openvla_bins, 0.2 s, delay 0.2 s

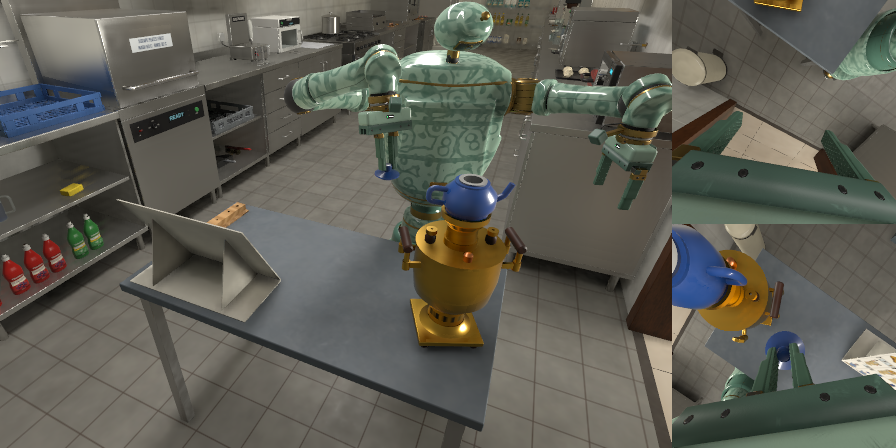R 119 -138 912, 10 95 31, -92 20 -33, 17. L 626 -74 900, 0 85 53, 11 -53 84, 110. Base. Camera 788, 0 -85 -52

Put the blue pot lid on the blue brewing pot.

162 121 100 128 122 125 0 128 128 128 128 128 128 255 128 128 128
